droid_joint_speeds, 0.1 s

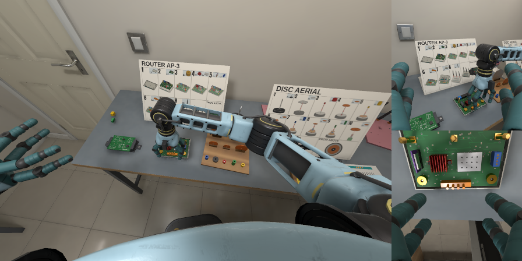R joints 60 6 -75 83 -114 95 -4, 408 58 920, -12 6 -99, -25 -97 -3, 71, tips 19 -45 132, 19 43 132, -19 43 131, -19 -42 131. L joints -28 16 59 140 -64 77 -134, 340 303 1180, 71 -70 -7, -70 -71 7, 112, tips 19 66 131, 19 -66 131, -19 -66 131, -19 66 131. Torso joints 768. Base. Camera 125 -8 1458, 57 -9 -81, -14 -99 0

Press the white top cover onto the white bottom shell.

[-0.12, 1.11, 0.25, 1.78, -0.57, -0.09, 0.76, 0.00, 0.000, 0.000, 0.000, 0.000, 0.019, 0.004, 0.000, 0.025, -0.006, 0.000, -0.032, -0.006, 0.00, 0.00, 0.00, 0.01, 0.00, 0.00, 0.01, 0.00, 0.000, 0.000, 0.000, 0.000, 0.000, 0.000, 0.000, 0.000, 0.000, 0.000, 0.000, 0.000, -0.002, 0.000, 0.000, 0.00]
